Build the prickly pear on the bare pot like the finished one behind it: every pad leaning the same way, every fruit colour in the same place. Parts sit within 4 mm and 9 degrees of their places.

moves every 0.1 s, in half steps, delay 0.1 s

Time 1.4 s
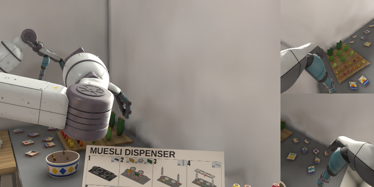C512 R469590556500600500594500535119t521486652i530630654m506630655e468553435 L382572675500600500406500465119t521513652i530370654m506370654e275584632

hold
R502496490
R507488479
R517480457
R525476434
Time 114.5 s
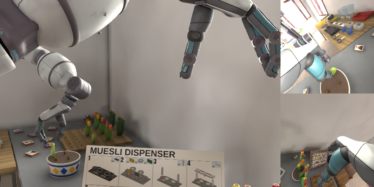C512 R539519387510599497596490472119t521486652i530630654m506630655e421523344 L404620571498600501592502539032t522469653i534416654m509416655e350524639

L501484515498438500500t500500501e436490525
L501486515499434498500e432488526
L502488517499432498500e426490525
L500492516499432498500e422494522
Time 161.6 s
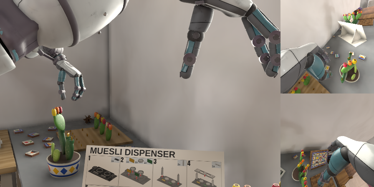C512 R539519387510599497596490472119t521486652i530630654m506630655e421523344 L420583605494597477403499523034t522469654i534415654m509415655e289515649

L520544627507488498500
L514548625509484498500e504500501
L512550625511480499500
L510548624513474499500
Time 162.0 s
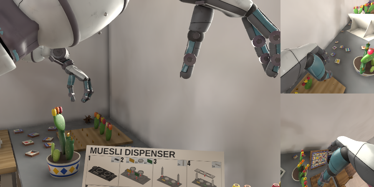C512 R539519387510599497595490472119t521486652i530630654m506630655e421523344 L425593633496598481401499513034t522469654i534415654m509415655e291516649

L508550624513470499500
L510550624515470499500
L512550625515472499500
L515550623515472499500
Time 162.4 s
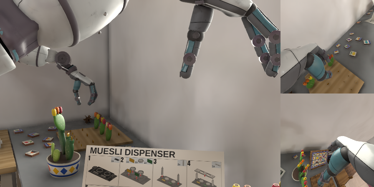C512 R539519387510599497595490472119t521486652i530630654m506630655e421523344 L427604660500599488400499493034t522469654i534415654m509415655e294520649

L515550623515470499500e539516501
L517548622514472501500e548516499
L516546617514474501500
L516544603514476501500
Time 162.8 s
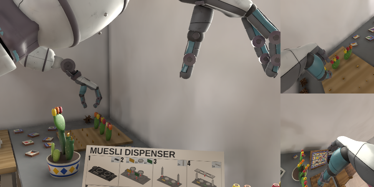C512 R539519387510599497596490472119t521486652i530630654m506630655e421523344 L431614687500600496404499473034t522469654i534415654m509415655e304524649

L512540585512480503500
L510528560508486502500
L507518537506490500500
L506512518
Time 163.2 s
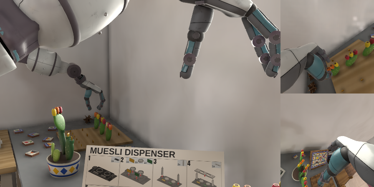C512 R539519387510599497595490472119t521486652i530630654m506630655e421523344 L433622704499600502408499460034t522469654i534415654m509415655e313529647

L502506509504498501500
hold
hold
hold
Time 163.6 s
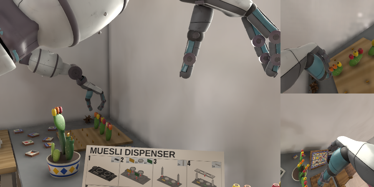C512 R539519387510599497595490472119t521486652i530630654m506630655e421523344 L433623706498600504409500459034t522469654i534415654m509415655e314529647

hold
hold
L502522500t500495499i500503500m500504499
L504546501502500500500t500494499i500504500m500506499
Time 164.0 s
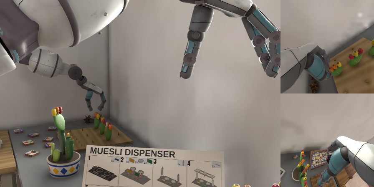C512 R539519387510599497595490472119t521486652i530630654m506630655e421523344 L433625706498600504409500459033t522469653i534415654m509415655e314530647

L504568501t500494500i500504500m500506500
L503570503i500504500m500505500e530528489
L501568502t500497500i500504500m500504500e530528489
L501554502t500496500i500504500m500505500e523526489
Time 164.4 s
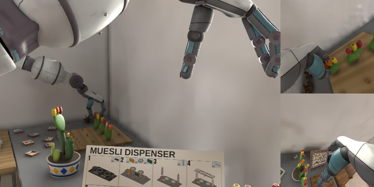C512 R539519387510599497595490472119t521486652i530630654m506630655e421522344 L434639706498600504409500459021t522463653i534420654m509422654e320536645

L496544499t500496500i500504500m500505500
L500522500t500496500i500504500m500505500
Lt499496500i500505500m500505500
Lt499495500i500505500m500505500
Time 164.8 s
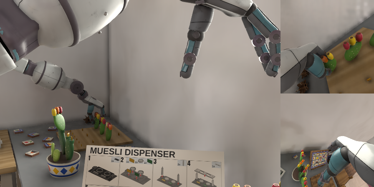C512 R539519387510599497595490472119t521486652i530630654m506630655e421523344 L434645706498600505409500459012t522459653i534425654m509428655e323539643

L500502500t500501500i500505500m500499500
Lt500497499i499500500m500502499
Lt501493498i499501499m499504498
Lt501488497i499502499m499506498
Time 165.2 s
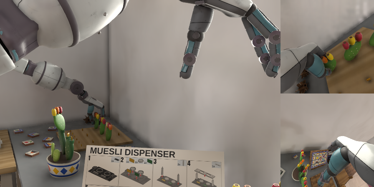C512 R539519387510599497596490472119t521486652i530630654m506630655e421523344 L434645706498600505409500459011t521459653i534427655m509428655e323540643

L500498502t501488497i499505499
L498484500m500506498
L498470500500502500500i499506498
L495460495500508500500
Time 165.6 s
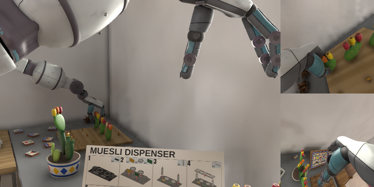C512 R539519387510599497596490472119t521486652i530630654m506630655e421523344 L434642706498600505409500460009t521457653i533427655m509428655e321538644

L493462486500514500500m499506497
L487470478500522500500
L484480473498530500500
L480488466498538500500
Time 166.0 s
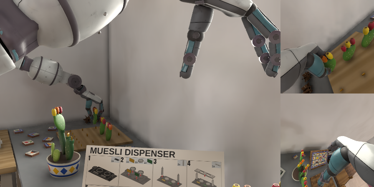C512 R539519387510599497596490472119t521486652i530630654m506630655e421523344 L431636702499600505403500474009t521458653i534427655m509429655e315535646

L477492459498544500500
L474494454498550500500
L473496450498554500500e482506500
L474496446498560501500e490506500
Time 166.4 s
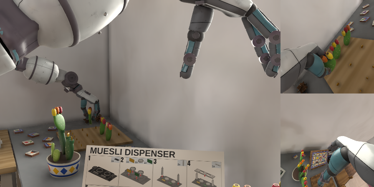C512 R539519387510599497596490472119t521486652i530630654m506630655e421523344 L426634692501600505400501510009t521458653i534427655m509429655e308536646

L473496444498564501500e496508499
L471496441496566501500e503510497
L475490442496566501500e511508497
L475490442498568501500e519506497
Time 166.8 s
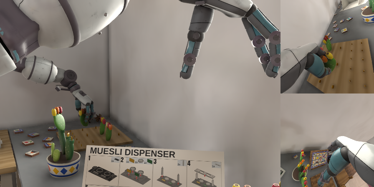C512 R539518387510599497595489472119t521486652i530630654m506630655e421522344 L420632680503600504416501555009t521458653i534427655m509429655e308537646

L476492440497568503500e523506498
L481482442497568503500e527502499
L483480442497568503500e532502498
L487472443497566503500e533498498
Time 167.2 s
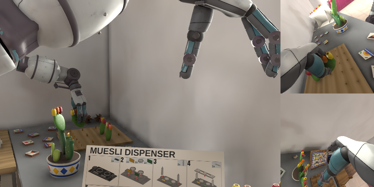C512 R539519387510599497596490472119t521486652i530630654m506630655e421523344 L415630668504600502453500588009t521458653i534427655m509429655e312538645

L489466444497566503500e535496498
L492462442499568506500e538494497
L495454445499568506500e540490498
L501442447499568504500e540486498
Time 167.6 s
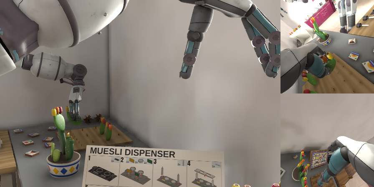C512 R539519387510599497595490472119t521486652i530630654m506630655e421523344 L413621656503600499501501600009t521458653i534427655m509429655e318536645

L505436446499568504500e542484498
L512424445499568504500e546480497
L514416446500568506500
L520404445501566504500
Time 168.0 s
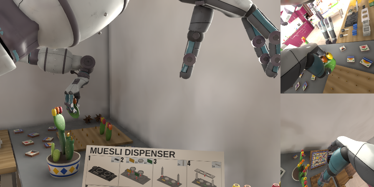C512 R539519387510599497595490472119t521486652i530630654m506630655e421523344 L414605645501600499549501587009t521458653i534427655m509429655e326532645

L522402446501564504500
L522412454501554504500e550460496
L522426460501544504500e546434499
L521432466501538502500e541416500
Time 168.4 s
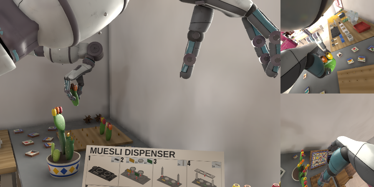C512 R539519387510599497595490472119t521486652i530630654m506630655e421523344 L419586635499600499580501560009t521458653i534427655m509429655e335522644

L519432466500536502500e540408498
L519428464500536502500e539404491
L522426460500536502500e540404487
L525418450501538502500t500489497m500505498e544396480
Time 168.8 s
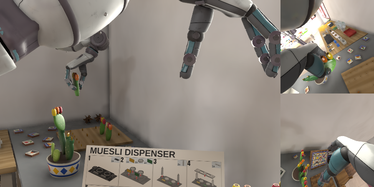C512 R539518387510599497595490472119t521486652i530630654m506630655e421523344 L423571627498600500593502536009t521458653i534427655m509429655e343502643

L525416442501542502500e546392472
L529408431502544500500e546388464
L527414418502544500500e547398458
L521434408501540502500e543422459
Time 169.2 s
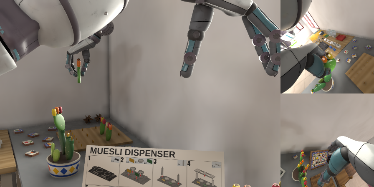C512 R539519387510599497596490472119t521486652i530630654m506630655e421523344 L428553612498600502600502504009t521458653i534427655m509429655e353479636

L514452402500536502500e540448465
L507480397500530502500e541470469
L500510393500524502500e544490472
L496532392500518500500e544498474
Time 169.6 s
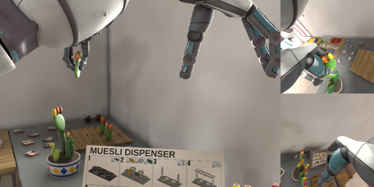C512 R539519387510599497596490472119t521486652i530630654m506630655e421523344 L430548590497600503598503481009t521458653i534427655m509429655e362471628

L492554393500514500500e548512473
L490580401498510500500e554528474
L491596413498508500500e553538476
L489610429e551550478
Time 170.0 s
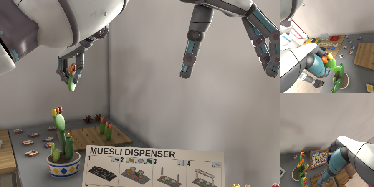C512 R539519386510599497596490472119t521486652i530630654m506630655e421523344 L427563569498600504596503472009t521458653i534427655m509429655e373476622

L491616446498502500500e546558481
L495612464e537558484
L493602478e530556489
L497570489e516540494
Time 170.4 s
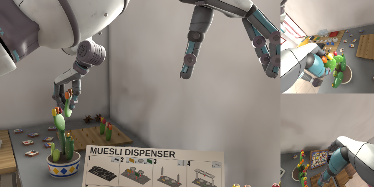C512 R539519387510599497596490472119t521486652i530630654m506630655e421523344 L425587560497600503596503471009t521458653i533427655m509429655e382488618

L499532496
hold
L498500500
hold
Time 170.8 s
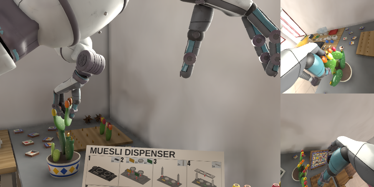C512 R539519387510599497595490472119t521486652i530630654m506630655e421523344 L425591559498600503596503471009t521458653i533427655m509429655e383490618

hold
L502516500
L500528498
L498526500
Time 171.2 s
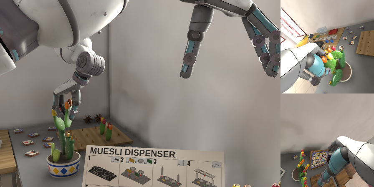C512 R539519387510599497595490472119t521486652i530630654m506630655e421523344 L425595559498600503596503471009t521458653i533427655m509429655e384493618

L500510500
hold
hold
L500500500
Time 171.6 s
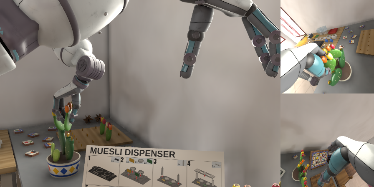C512 R539519387510599497595490472119t521486652i530630654m506630655e421523344 L425596559498600503596503471009t521458653i533427655m509429655e384493618

hold
hold
L505506503500502502500
L507512506499504504500
L505512505499504504500
